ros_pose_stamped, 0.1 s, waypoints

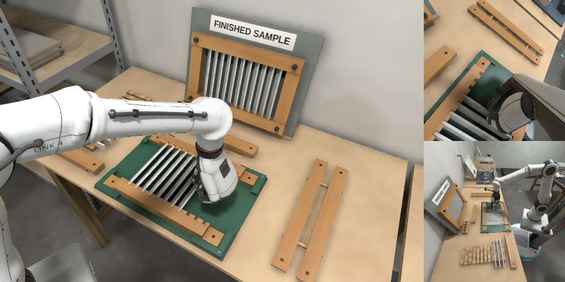R 541 112 47, -25 53 -81, 33 -74 -58, 9, tips 21 51 176, 34 81 178, 8 81 178, -14 60 81, -31 59 74. Base. Camera 283 -320 736, 40 58 -71, 82 -57 0
pose: {position: {x: 0.5406, y: 0.1124, z: 0.0467}, orientation: {x: -0.931, y: -0.199, z: 0.068, w: 0.299}}
gripper: {position: 0.0088}
thumb: {thumb_x: 0.0211, thumb_y: 0.0509, thumb_z: 0.1762}
index: {index_x: 0.0337, index_y: 0.0808, index_z: 0.1782}
middle: {middle_x: 0.0080, middle_y: 0.0813, middle_z: 0.1783}
ring: {ring_x: -0.0140, ring_y: 0.0598, ring_z: 0.0815}
little: {little_x: -0.0311, little_y: 0.0586, little_z: 0.0741}
base: {forward: 0.0000, left: 0.0000, turn_left: 0.000}

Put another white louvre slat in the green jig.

pose: {position: {x: 0.5285, y: 0.1473, z: 0.0702}, orientation: {x: -0.919, y: -0.279, z: 0.075, w: 0.266}}
gripper: {position: 0.0090}
thumb: {thumb_x: 0.0213, thumb_y: 0.0517, thumb_z: 0.1762}
index: {index_x: 0.0336, index_y: 0.0800, index_z: 0.1782}
middle: {middle_x: 0.0080, middle_y: 0.0805, middle_z: 0.1782}
ring: {ring_x: -0.0141, ring_y: 0.0573, ring_z: 0.0918}
little: {little_x: -0.0301, little_y: 0.0546, little_z: 0.0824}
base: {forward: 0.0000, left: 0.0002, turn_left: 0.000}
